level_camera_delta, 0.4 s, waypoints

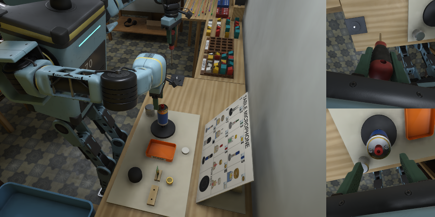R -33 687 729, 0 100 -2, -24 -2 -97, 71. L 34 526 1011, 1 100 0, -56 1 -83, 31. Base. Camera 889, -1 71 70, 100 2 0

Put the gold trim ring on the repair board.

R517536495500501499500 L500500500499501500469 B500500500
